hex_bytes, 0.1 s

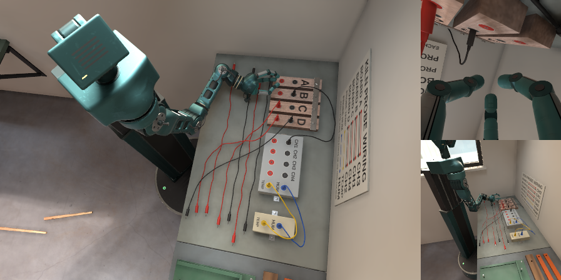R 128 1139 679, 95 23 22, -17 -22 96, 23, tips 0 -20 152, 17 10 152, -17 10 152. Base. Camera 1247, -13 93 34, 99 14 0

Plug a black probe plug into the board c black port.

82482A7F276B84F6A8D83800800800800800800800800800800800800
